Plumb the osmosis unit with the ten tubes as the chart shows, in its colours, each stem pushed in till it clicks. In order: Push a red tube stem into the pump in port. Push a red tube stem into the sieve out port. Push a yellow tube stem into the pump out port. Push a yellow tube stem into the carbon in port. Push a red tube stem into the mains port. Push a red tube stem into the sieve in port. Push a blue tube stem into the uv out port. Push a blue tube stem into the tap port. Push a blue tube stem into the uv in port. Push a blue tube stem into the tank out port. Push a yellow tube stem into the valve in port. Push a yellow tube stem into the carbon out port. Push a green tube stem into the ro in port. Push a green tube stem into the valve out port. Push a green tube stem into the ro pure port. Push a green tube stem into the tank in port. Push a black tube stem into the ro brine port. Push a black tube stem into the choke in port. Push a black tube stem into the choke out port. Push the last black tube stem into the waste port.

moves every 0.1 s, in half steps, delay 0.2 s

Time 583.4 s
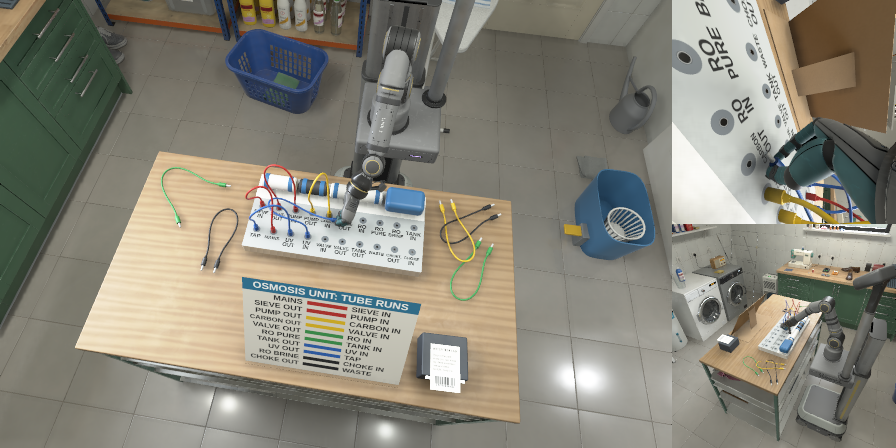C563 R509780397454588510478500402004t514526605i515547606m506538553e548686475

R563498455497532495500e506522458
R561498455497532495500t501513496i501486495
R559498454497532495500t501512497i501487496
R561500455497534495500t502515496i502485494
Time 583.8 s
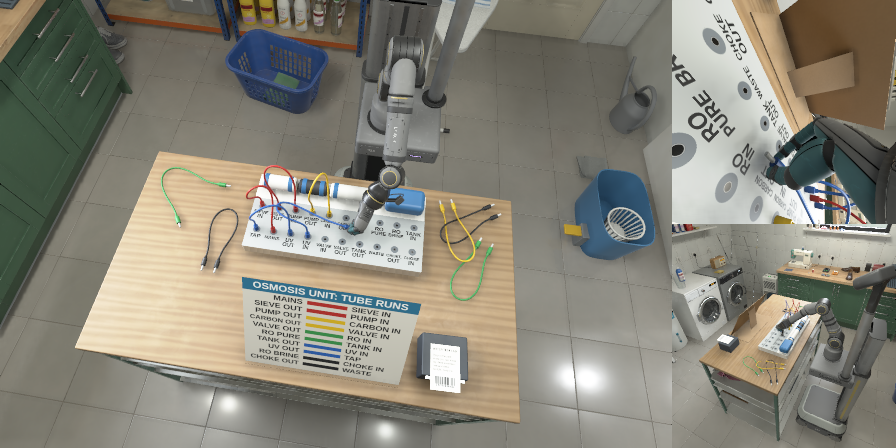C563 R520780389459590517460499408004t514526605i515547606m506538553e549689468

R560500457499532496500t501512497i502487495
R553504461499524498500
R545508467499512498500t502513496i502488495
R532510474
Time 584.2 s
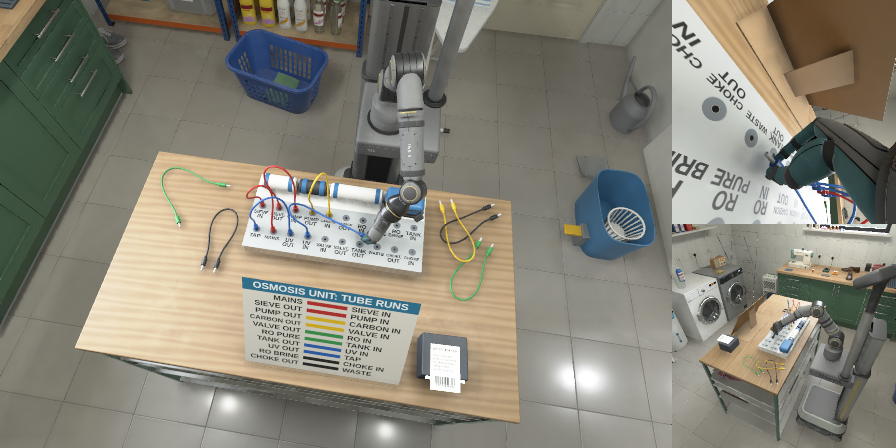C563 R531780382466591524443500418004t513526605i513547606m506538553e552695459

R524510482
R513506489
hold
hold
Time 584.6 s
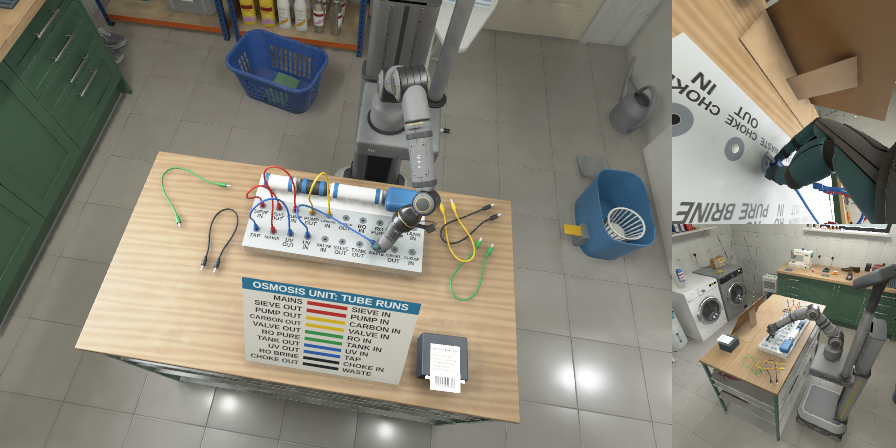C563 R537782378467591525440500420004t514526605i513547606m506538553e554699455

hold
hold
hold
hold
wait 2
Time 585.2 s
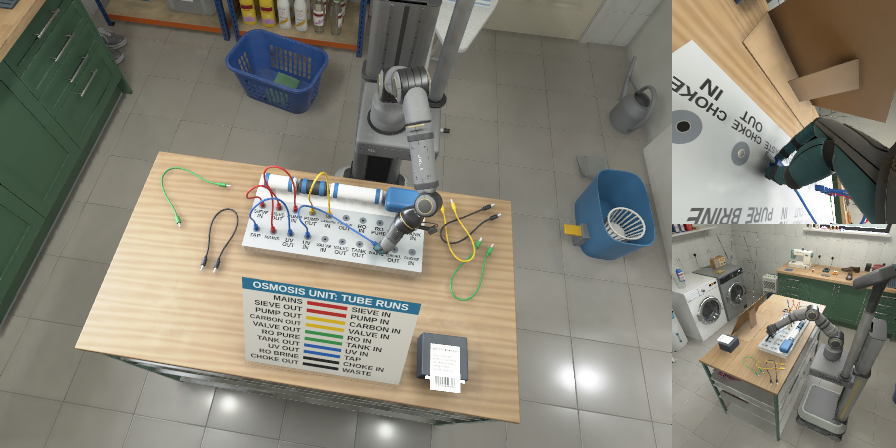C563 R538782377467591524440500420004t514526605i513547606m506538553e554699455

hold
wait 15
Rt500512496
hold
hold
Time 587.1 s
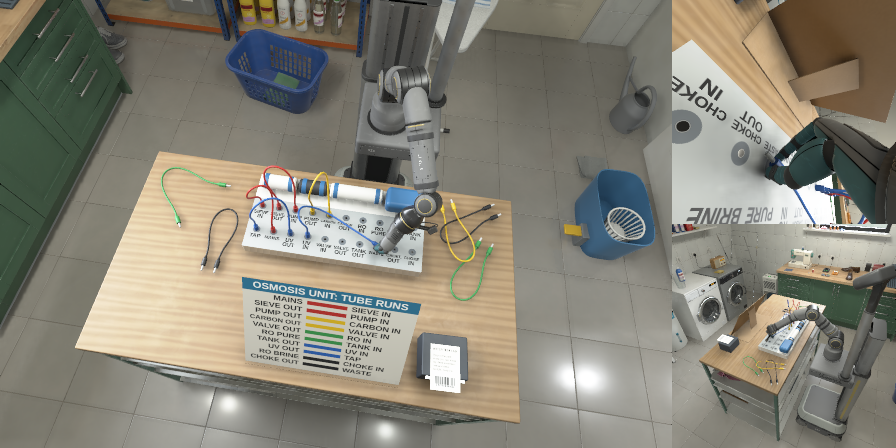C563 R538782377467591524440500420004t514526605i513547606m506538553e554699455

hold
hold
Rt501512497
Rt500506499i501494498
Rt500499500i500501500
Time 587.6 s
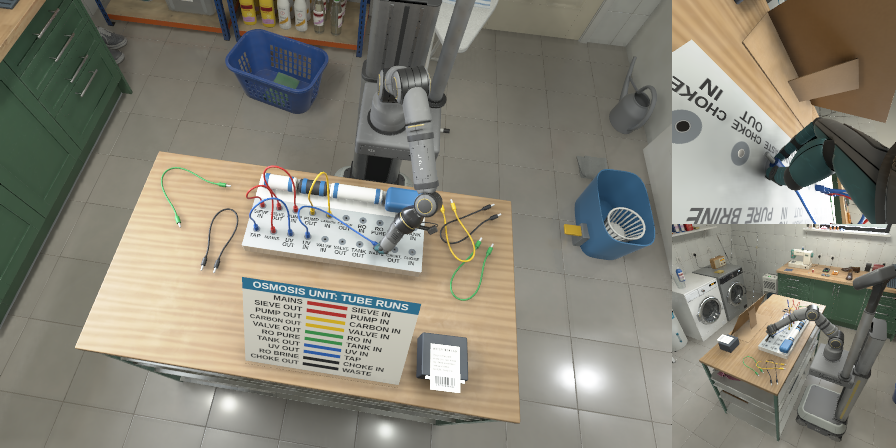C563 R538782377467591524440500420004t514526605i513547606m506538553e554699455

hold
Rt500499500i500502500
Rt501498500i500502500
Rt500497500i499503500
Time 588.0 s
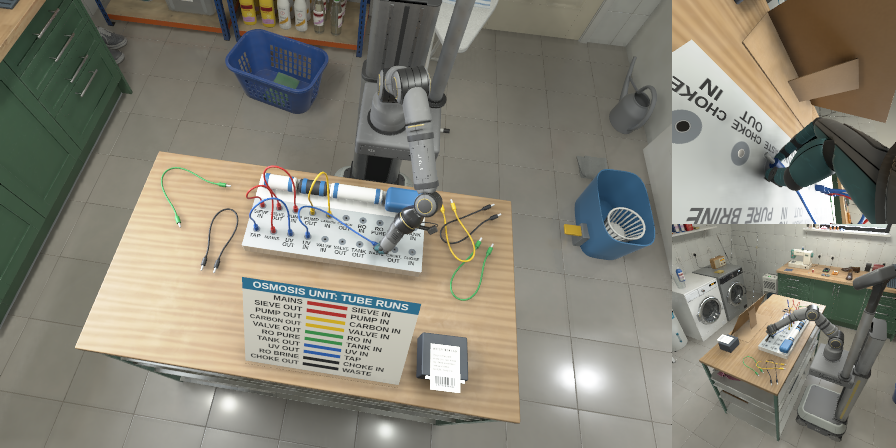C563 R538782377467591524440500420007t513524605i513548606m506538553e554699455

Rt500492499i499511499m500500503
Rt499494499m500499506
Rt499498500i500508500m500499504
Rm500498504
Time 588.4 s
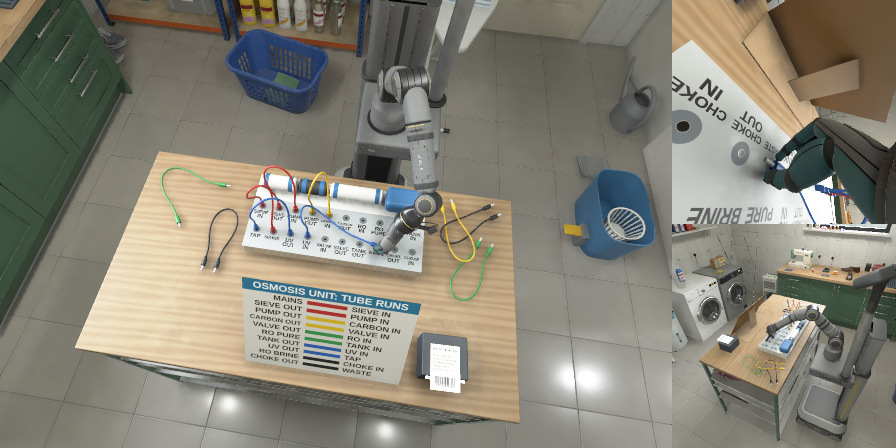C563 R538782377467591524440500420015t513519605i513555605m506538554e554699455

Rm500500504
Rt500501500
R498488499m500501503
R498472499
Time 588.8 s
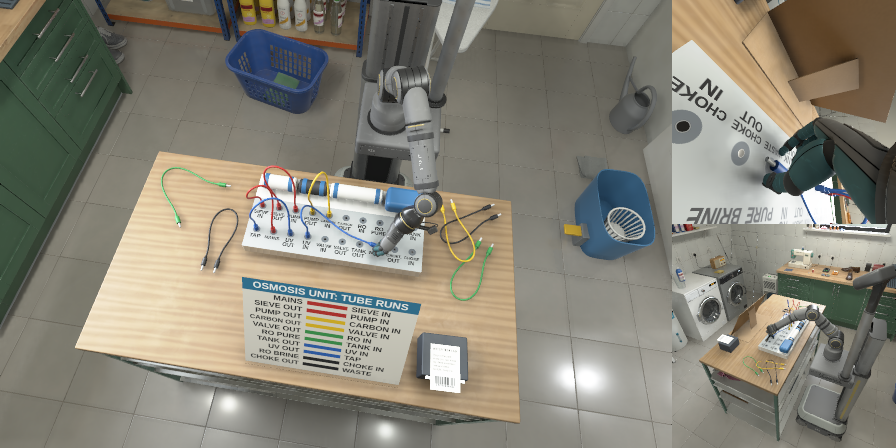C563 R538782377467591524440500420018t513518605i513561605m506536560e554699455

R493458502497500495500
R487456509489502487500
R482464513480500474500
R481474515471500463500
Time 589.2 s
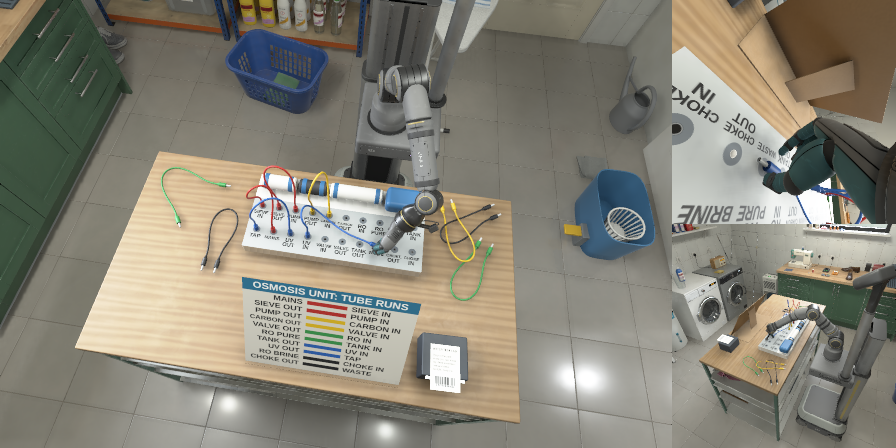C563 R537777377468592524440500420018t513518605i513561605m506537562e553696458

R479482515467500455500
R479486517464500452500
R477488516464500450500
R478490519464500450500
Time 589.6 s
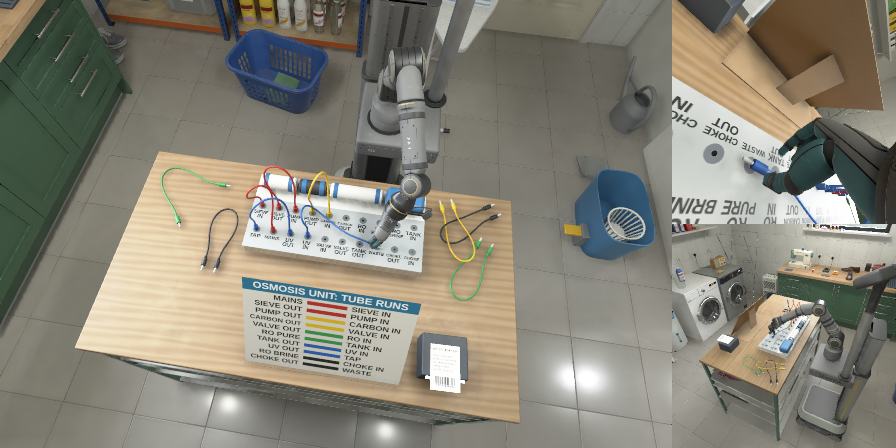C563 R535773379490599507440500420018t513518605i513561605m506537562e549688469

R477492516464500450500
R479494517464500450500
R477496516466500453500
R477498514466502457500
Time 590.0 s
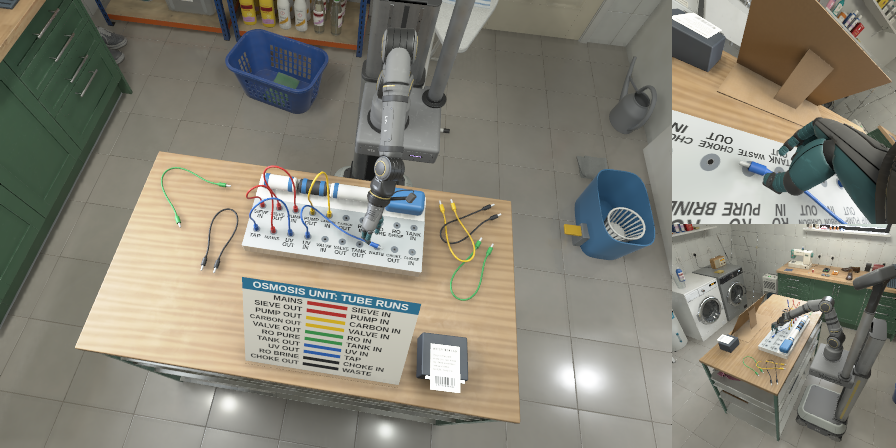C563 R532771382520597485440500420018t513518605i513561605m506537562e543685478

R480496513470502460500
R485494508474500466500
R488492507479500473500
R491496502486500484500
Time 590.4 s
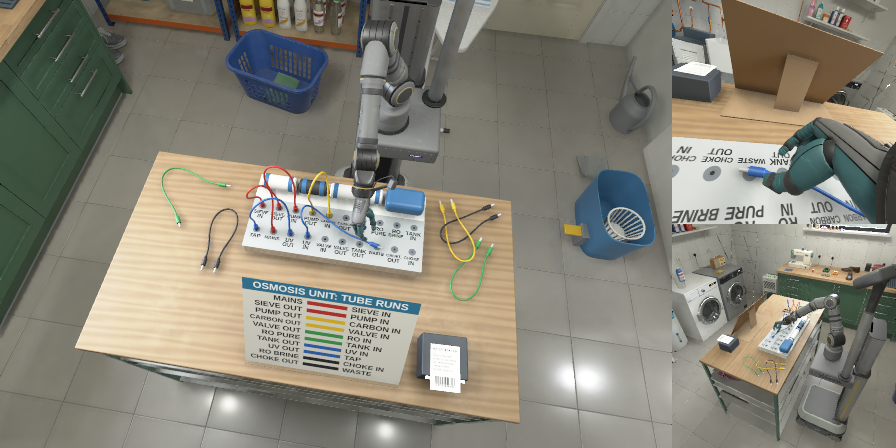C563 R530771384543584467439500421018t513518605i513561605m506537562e527688486

R496498501
hold
R500500500
hold
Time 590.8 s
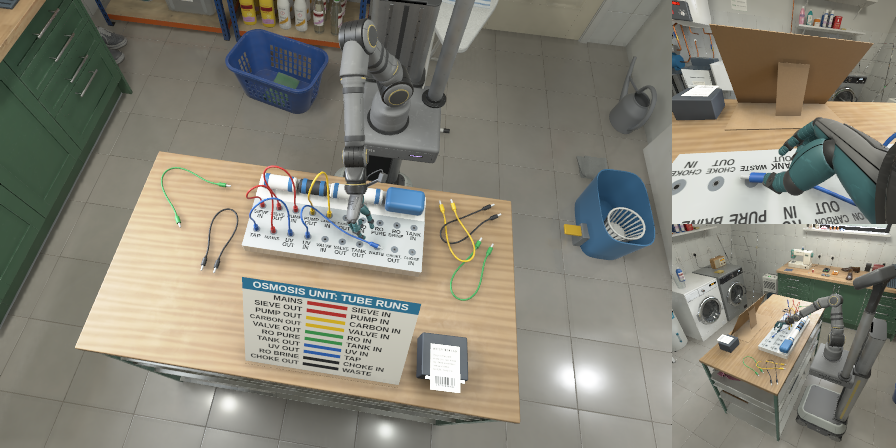C563 R528770384551577461439500421018t513518605i513561605m506537562e520690489

R501504496502496501500
R505512491501484502500
R509520484503470503500
R512526480503462503500
R514528479503464503500
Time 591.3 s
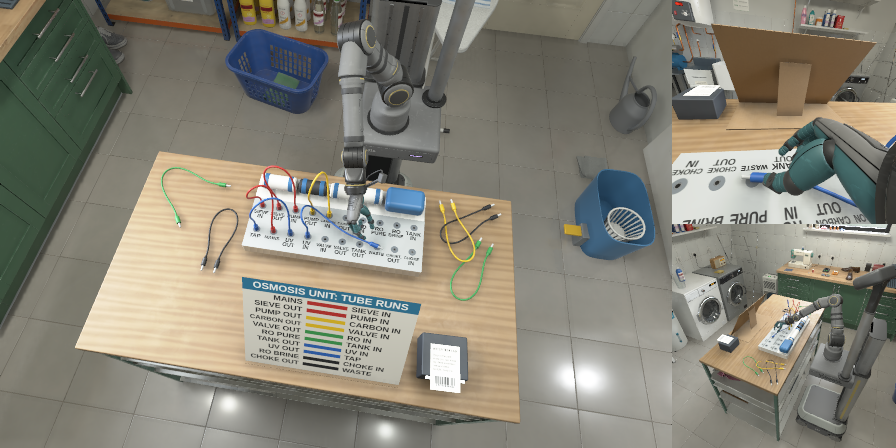C563 R529771383552577464443500418018t513518605i513561605m506537562e515694488

R517536484501476502500
R518542488
R514540494
R507532496
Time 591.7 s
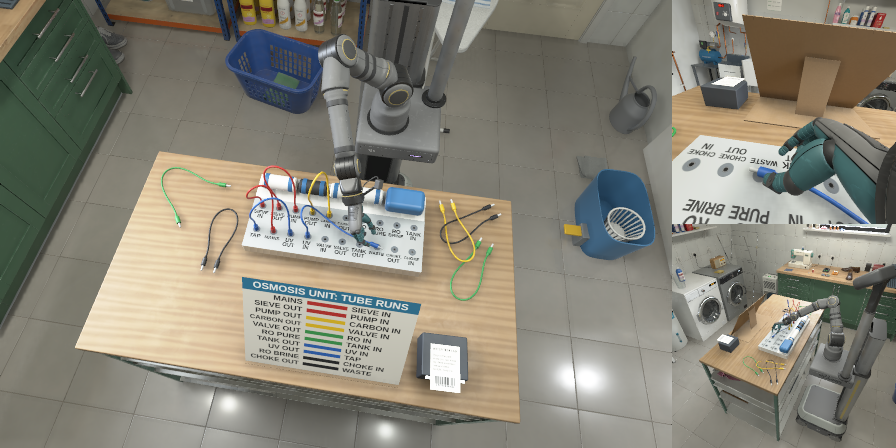C563 R532776381557579476460501408018t513518605i513561605m506537562e506704484

R502522499
R498516499
hold
hold
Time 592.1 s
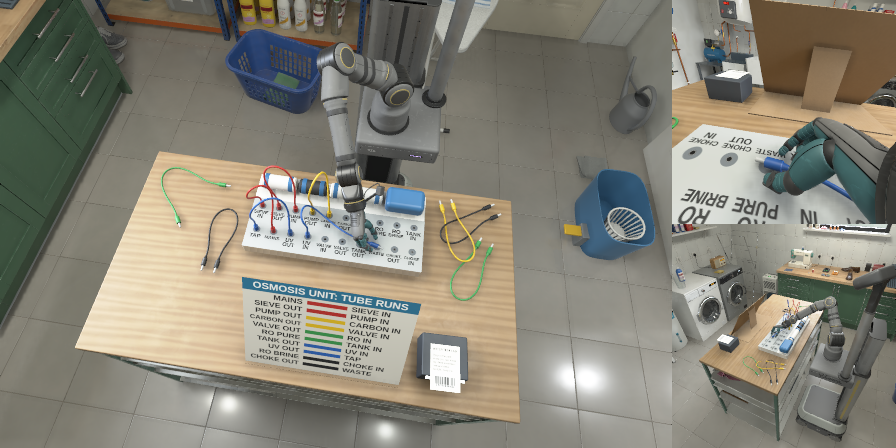C563 R533782380557579476460501408018t513518605i513561605m506537562e506705482

hold
Rt499505500i500496500
Rt499506500i500495500
Ri500494500
Rt499506500i500494500
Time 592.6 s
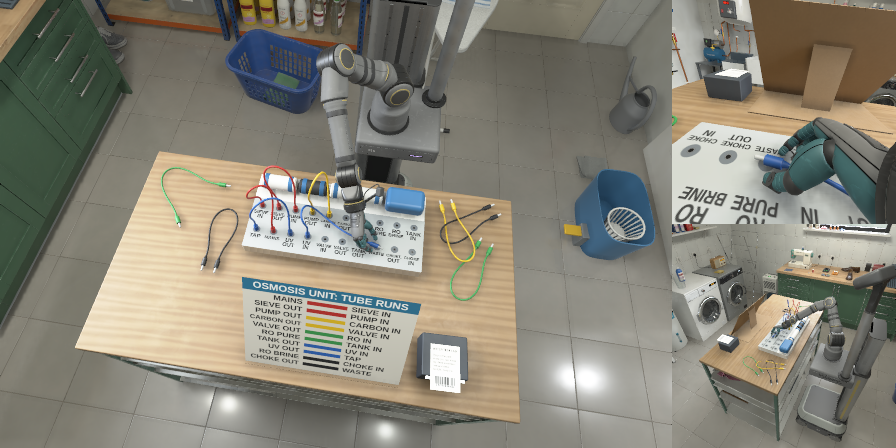C563 R533783380557579476460501408015t514520605i513559606m506537562e506705482

Rt499506500i500494500
Rt499506500i500494500
Rt499506500i501494500
Rt499503499i500497499
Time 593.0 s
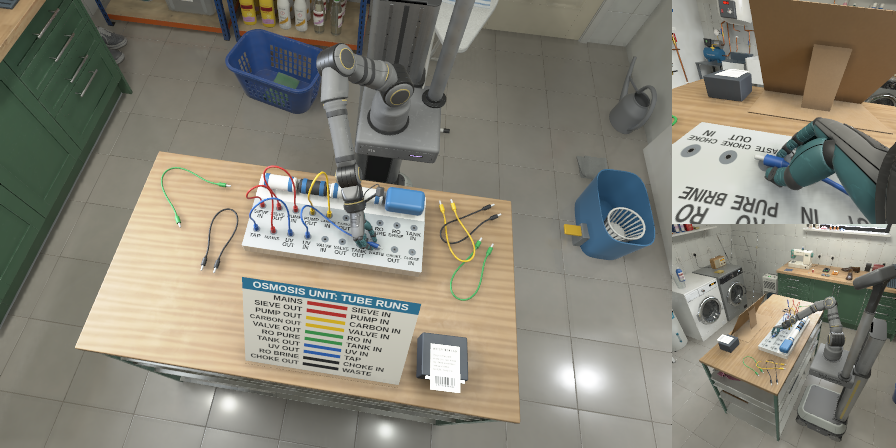C563 R533783380557579476460501408005t514526605i513552606m506537562e506705482

Rt500511496i502489496m500500499
Rt501520492i503481492m500500497
Rt501523490i504478490
Rt501517493i503483493m500500497
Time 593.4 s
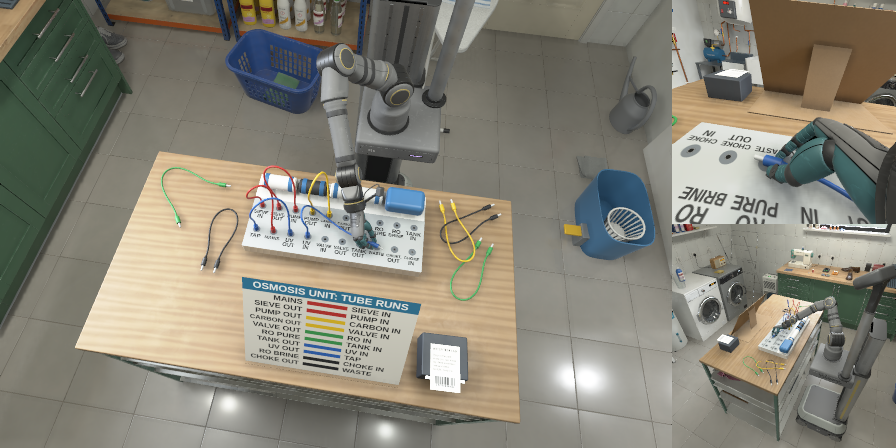C563 R533783380557579476460501408002t514528605i513550606m506537562e506705482

Rt501517493i503482492m500500497
Rt500510497i502489496
Rm500500497
hold
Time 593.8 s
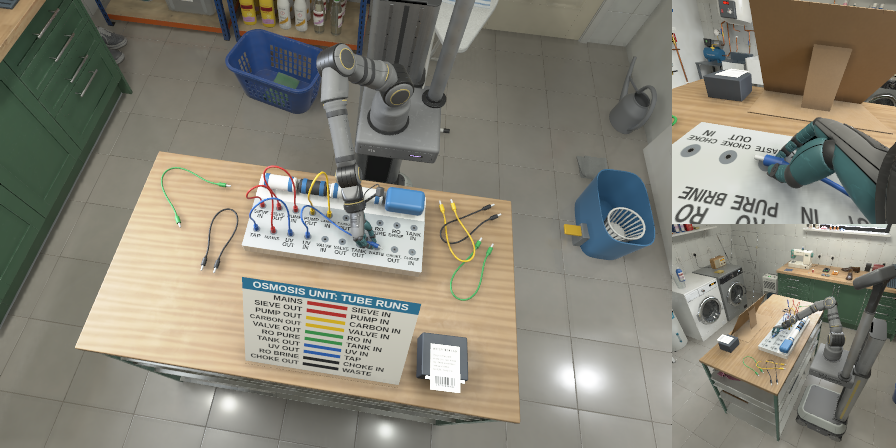C563 R533783380557579476460500408002t514529604i513550605m506537558e506705482

R498494499m500500498
R498476501m500500498
R496456501504500501500
R496448499517496505500m500500498
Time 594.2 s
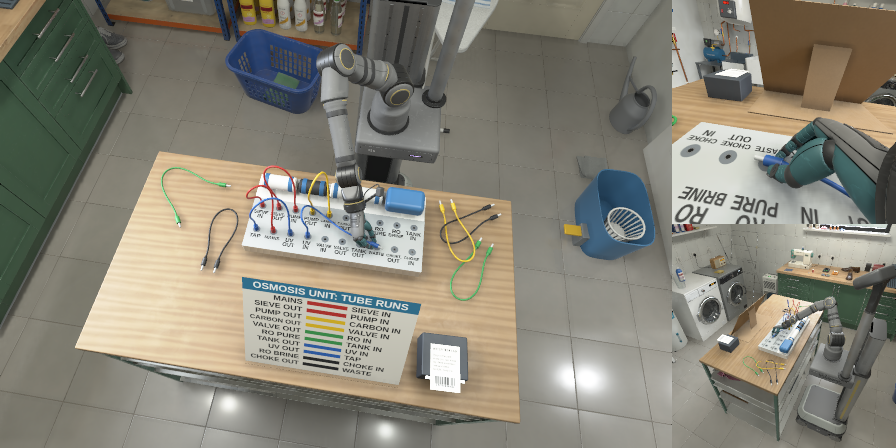C563 R533782380557579476460501408002t513528605i513550605m506537555e506705482

R495454496535492510500t501512496m500501498
R498462493548488516500t501511496
R498468493555488520500t501512496
R498470493555492526500t501514495i502487495
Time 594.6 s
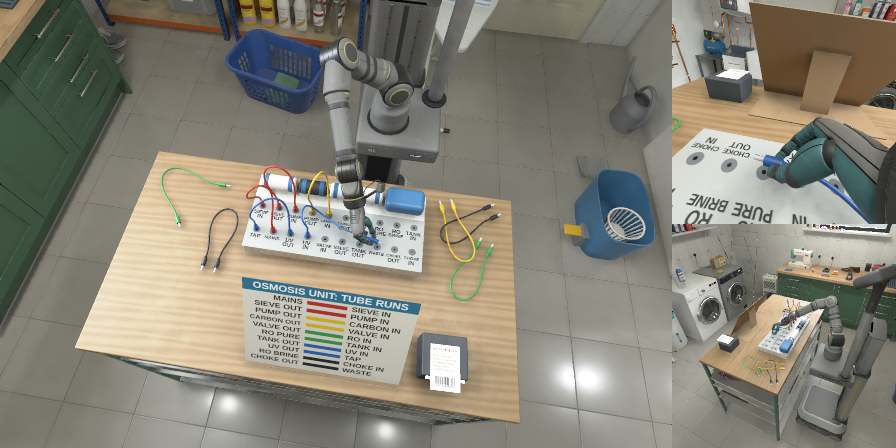C563 R532774380554583488463511408003t513529605i513550605m506538553e510700481

R495472495553494532500t502516494i503484494
R493476494552498538500t502518493i503482493e549506431
R491478495549500541500t502520492i503480491
R489480495546502544500t502522491i503478490
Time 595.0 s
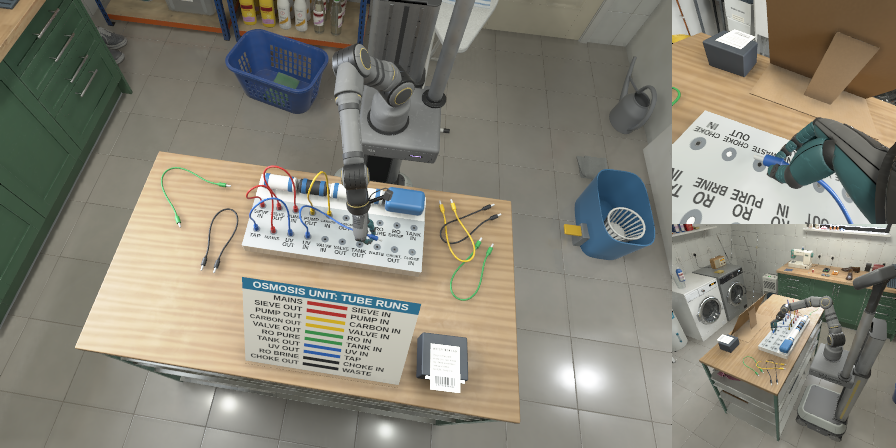C563 R531769380540590519464534413002t514529604i514550606m506538553e519699470

R489482495541504547500
R488482497535506552500t503522491
R488484497530508556500
R488484499525508559500
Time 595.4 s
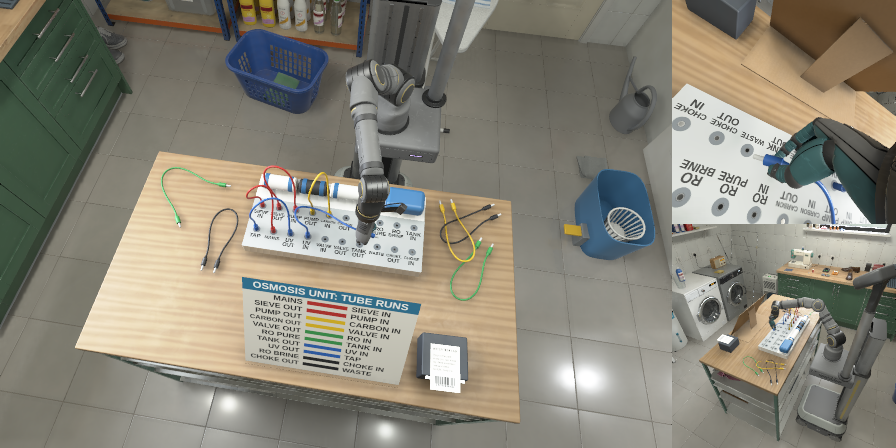C563 R529766380517589543452545425002t513529604i514550606m506538553e529703458

R490488497519510559500
R490496497512512560500
R492508498507512562500
R496518499501512563500
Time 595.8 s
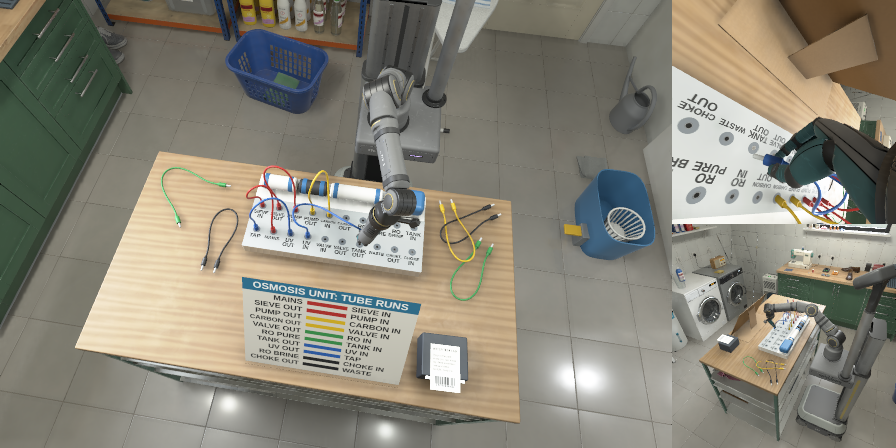C563 R526763380490583555434535434002t514529604i514550606m506538553e539707450

R502528501496512557500
R502536501493510546500
R502544501496506530500t503519492i502480491e516530482
R499546502498502516500t503513496i501487495
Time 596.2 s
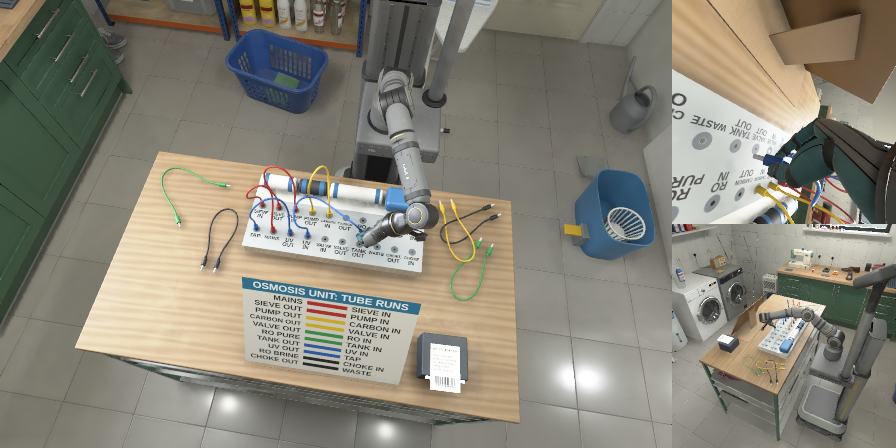C563 R525766380466575557420509440002t514529604i514550606m506538553e548711446

R499542502t503510497i500489496
R498526501
R498512499i500489496
hold
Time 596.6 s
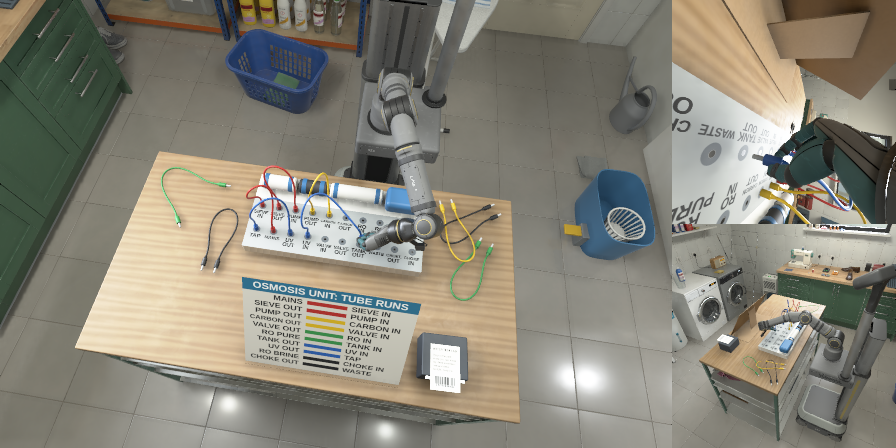C563 R525773380459572556419500442003t515529605i514550606m506538553e548715444

hold
hold
hold
hold
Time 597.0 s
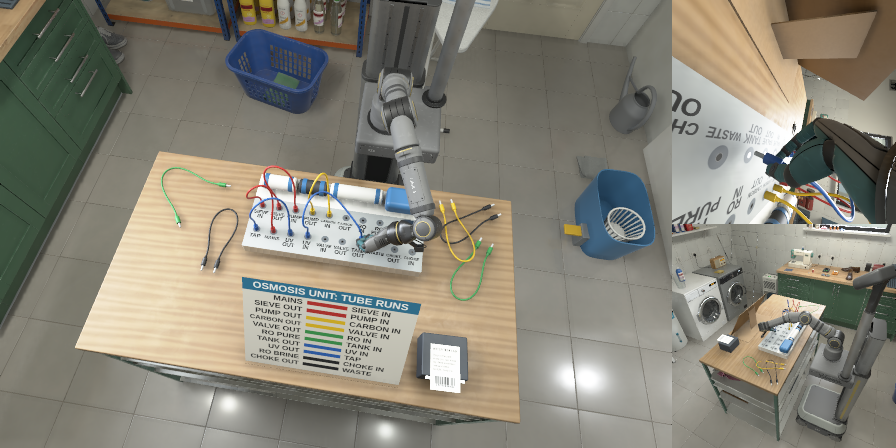C563 R525774380459572556419500442003t516529605i513550605m506538553e548715444

hold
R498502506
R499504512t500511497
R497506512
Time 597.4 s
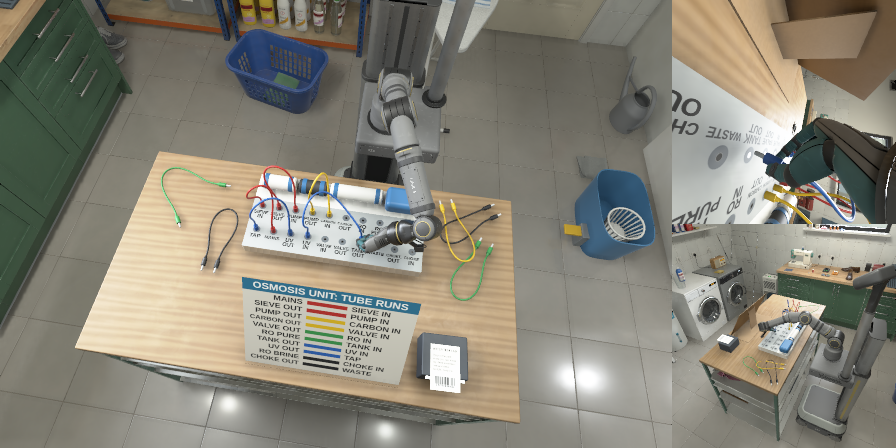C563 R525774380459572556419500442003t516529605i513550605m506538553e548715444

hold
R498506501
R498506501
R498508501
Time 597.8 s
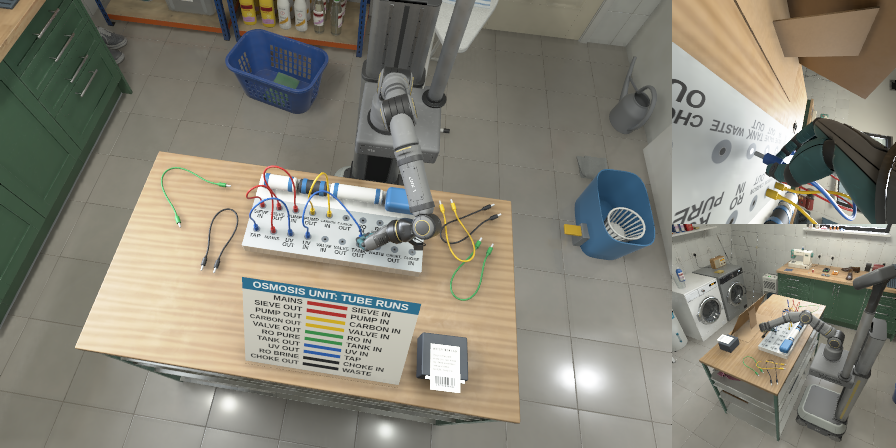C563 R525775381459572556419500442003t515529605i513550605m506538553e547714445

R496506501
R496506501t499511496
hold
R498504501
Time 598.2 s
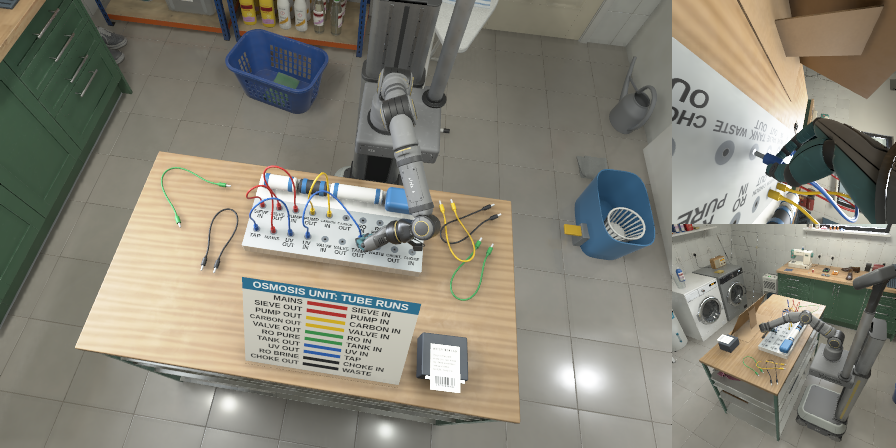C563 R524776382459572556419500442003t515529605i513550605m506538553e547714444

R500504500
hold
hold
hold
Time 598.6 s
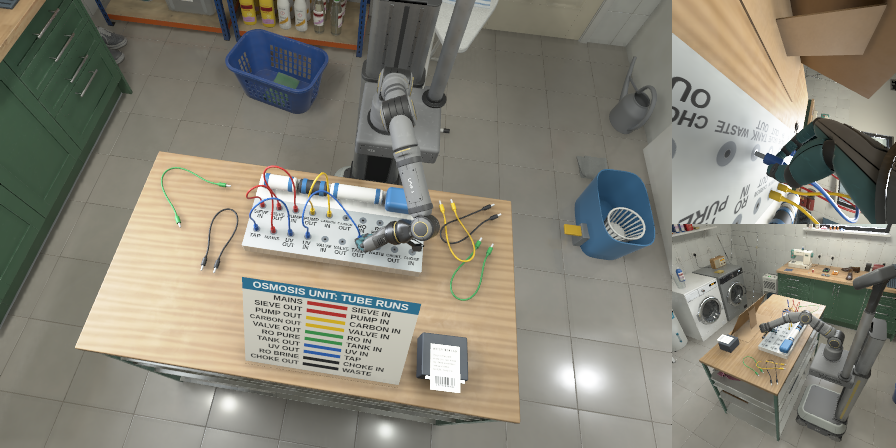C563 R524777382459572556419500442003t514529604i513550605m506538553e547714444

hold
R498500499498500499500
R499500498491500493500t500512496i502486495
R499500496483500487500t500513496
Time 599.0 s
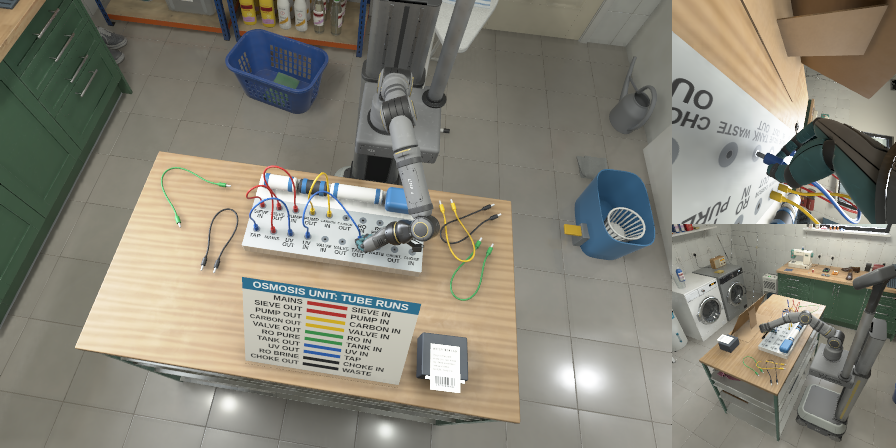C563 R524777381459572556419500442003t514529604i513550605m506538553e547714444

R499502496485500487500
R501506498
R498510499
R498514499t502516494i503483493
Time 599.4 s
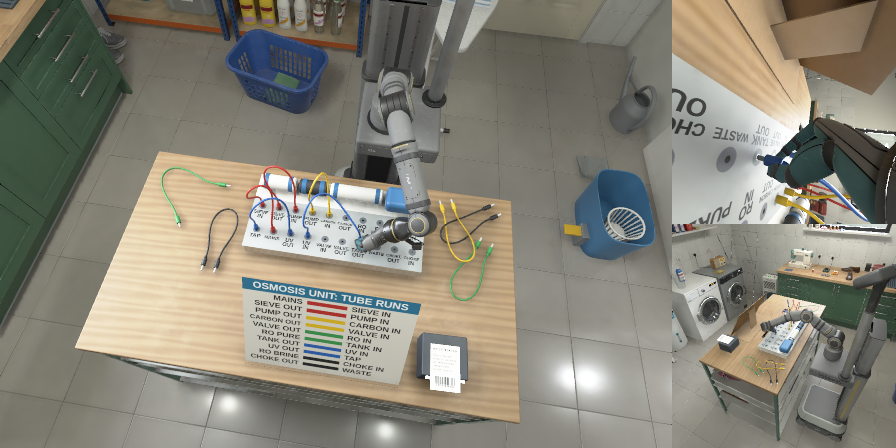C563 R524778381464579550419500442002t513529604i513550605m506538553e545712446

R498516499t503519493i504480492
R502518499t504521491i505477489
R504520499500500500500t505524490i505475488
R504520501t505526488i506473486
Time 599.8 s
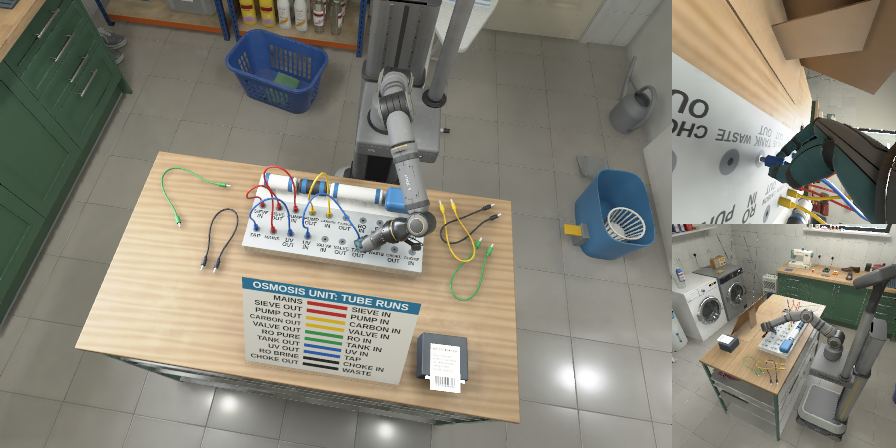C563 R524779381464579550419500442002t512530604i513550605m506538553e545712446

R503522503t505527487i506472485
R503522505t506527487
R501526504
R499522504
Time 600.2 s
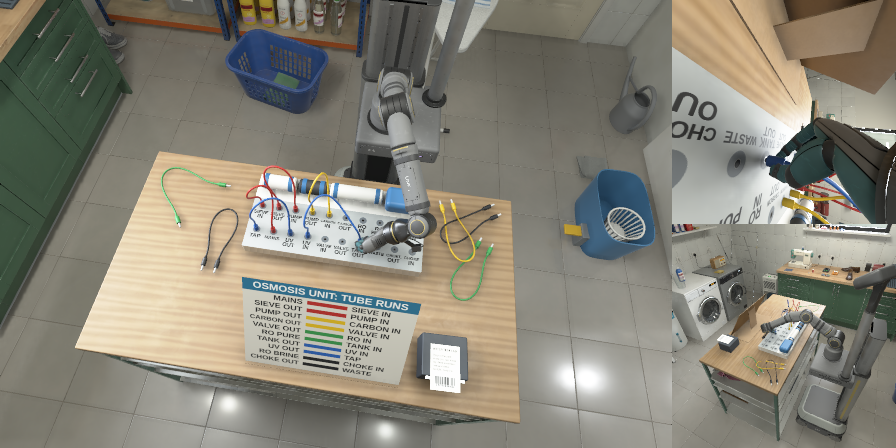C563 R525781381464579550419499442001t512531604i513550605m506538553e546713445

R499522504t504527487
R498522501
R498520501
hold
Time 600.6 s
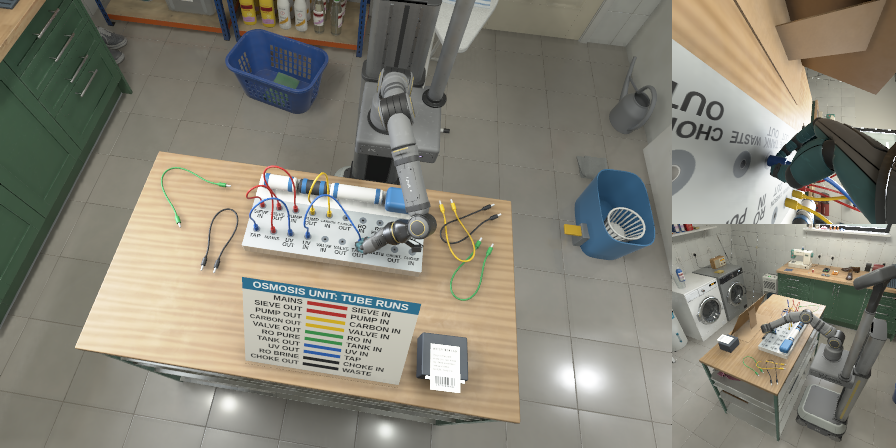C563 R525782381463579549419499442001t510531604i513551605m506538553e546713445

R498510501
R498506501
R498504501
hold
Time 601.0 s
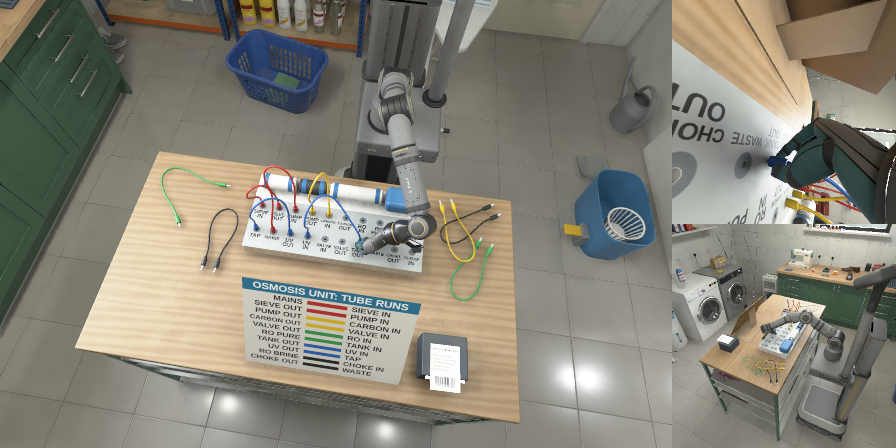C563 R525782380464579550419499442001t510531604i513551606m506538553e546714445

hold
Rt504520491i504477490
Rt501507498i501492498
Rt500499500i500501500
Rt500499500
Rt500498500i500501500
Rt501498500i500501500
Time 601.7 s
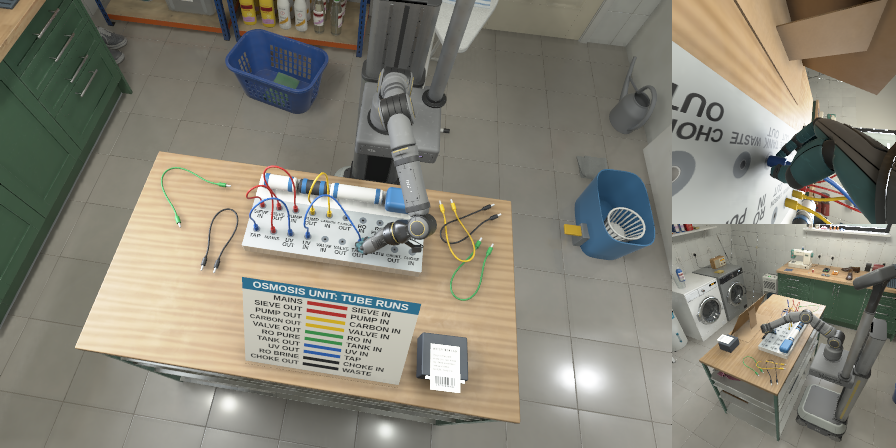C563 R525782380464579550419500442003t510530604i513553606m506538553e546713445

Rt501494500i500505499m500500501
Rt502490500i500509499m500501503
Ri500506500m500499504
Ri500503500m499500505
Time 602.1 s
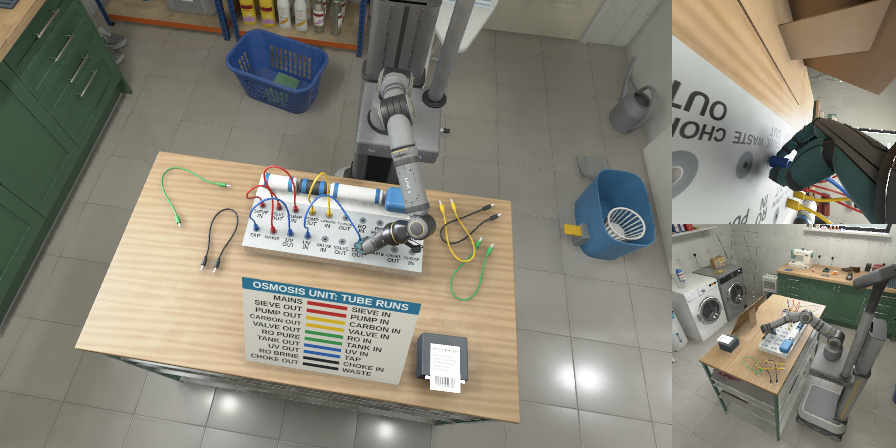C563 R525782381464579550419500442009t511525604i513556605m506538553e546713445

R498498499t501498500m499500505
R501488496m500500504
R505474491t501500501m500500502
R510454486m500500501
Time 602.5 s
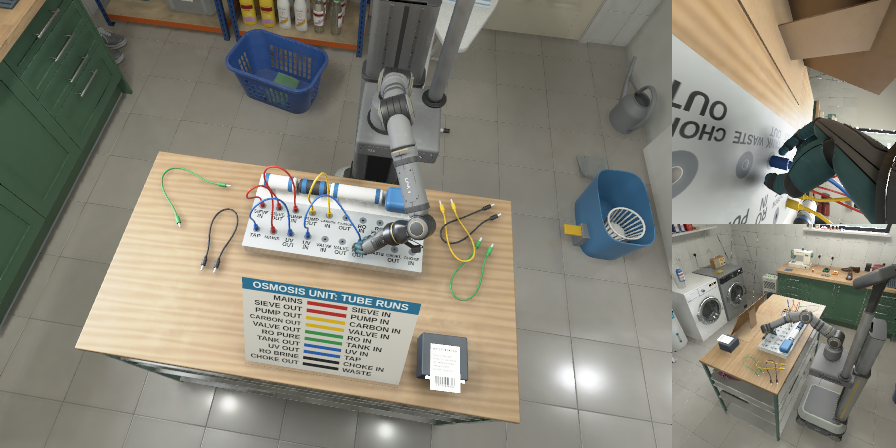C563 R525782380464579550419500442018t512519604i513561605m505538559e546713445

R511438484500498500500m500500501
R513422485499480496500
R512412487500462494500
R512404489499446489500m500499501e479424559
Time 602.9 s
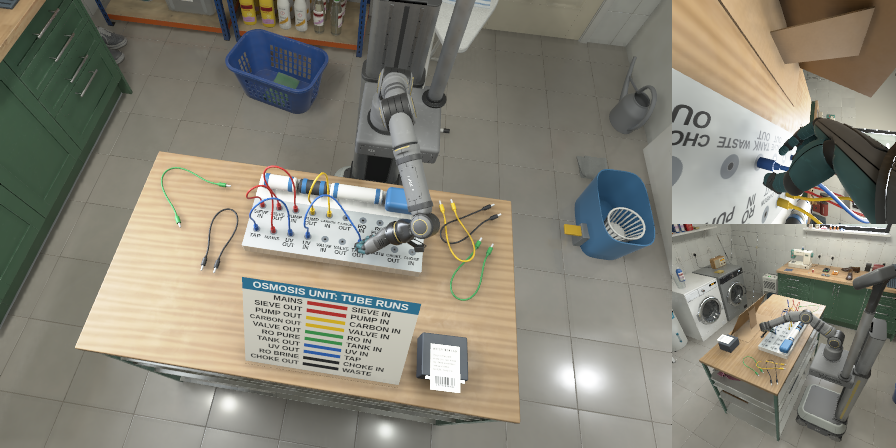C563 R526774378464579550419500441018t513519605i513561605m505538561e547711446

R515398490499440487500
R528396497500438485500
R547404511501438484500m500500501
R573446529499446481500
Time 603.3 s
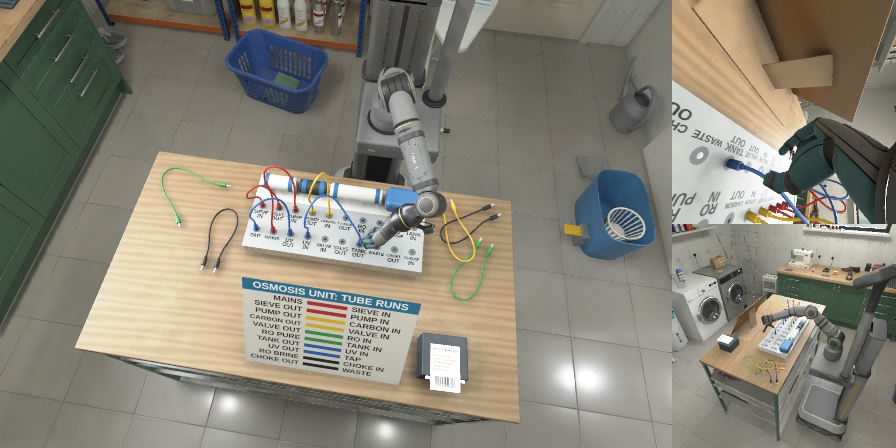C563 R529757375455582536442504419017t513519605i513561605m505537562e544698457

R589492540498454479500
R592524526495466480500
R582530505495474482500
R565526485498484487500
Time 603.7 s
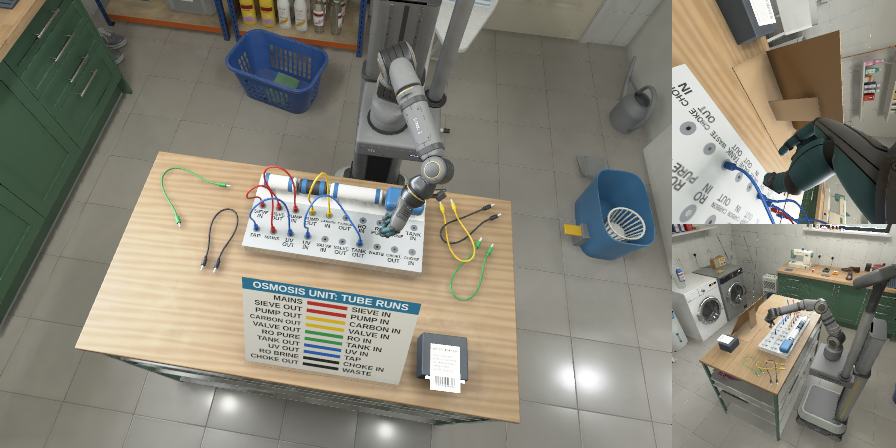C563 R542749380455587520472508404017t513519605i513561605m505537563e545688470

R547520480499490489500
R527512485
hold
hold
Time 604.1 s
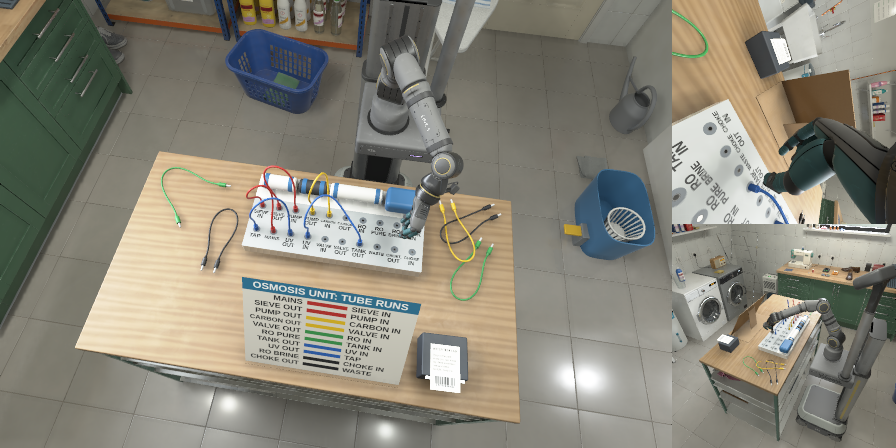C563 R553754378460590514483508402018t513519605i513561605m505537563e546689468

hold
R490484499496508491500
R478468496493516481500
R465446492488528470500
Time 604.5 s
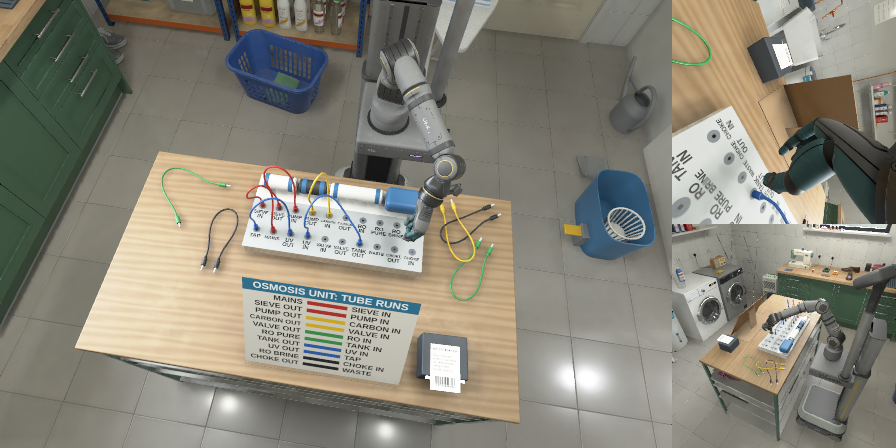C563 R554754377462591514482508402018t513519605i513561605m505537563e546689468

R457436490484534462500e479492523
R455428489478540459500e479488529
R455428491473540455500e482486534
R456428494469540456500
